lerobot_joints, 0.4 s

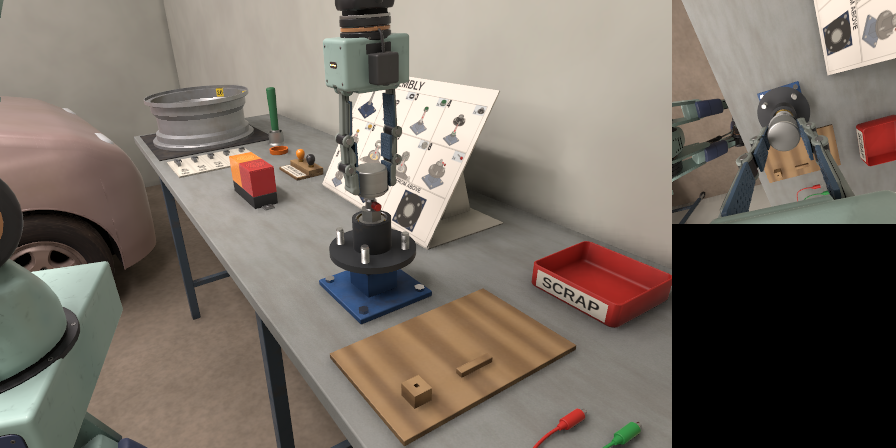R joints -40 19 -20 100 7 63 91, 463 185 196, 0 0 -100, 96 27 0, 47. Torso joints 351. Camera 301 -425 415, 16 89 -42, 98 -20 -6
{"j1.pos": -39.7, "j2.pos": 19.0, "j3.pos": -20.3, "j4.pos": 99.5, "j5.pos": 7.2, "j6.pos": 62.6, "j7.pos": 91.2, "grip.pos": 34, "t1.pos": 351.1}

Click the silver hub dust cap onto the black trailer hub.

{"j1.pos": -39.3, "j2.pos": 21.0, "j3.pos": -19.8, "j4.pos": 102.0, "j5.pos": 8.1, "j6.pos": 58.3, "j7.pos": 90.6, "grip.pos": 27, "t1.pos": 351.1}
